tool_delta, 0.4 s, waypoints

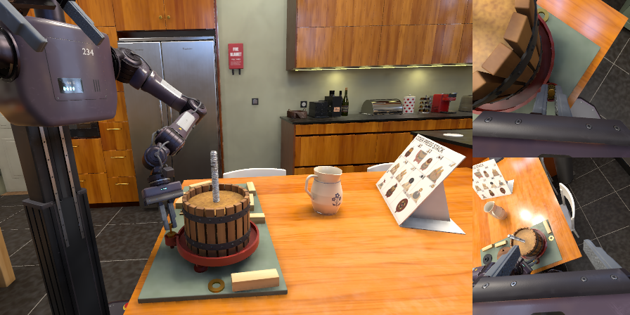R -257 -87 431, 62 78 4, -21 21 -95, 110. L -208 380 682, 24 89 -38, -84 0 -54, 11. Base. Camera 1265, -1 25 97, 100 3 0

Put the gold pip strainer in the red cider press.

R500500500500500500500 L494500512501499499489 B500500500
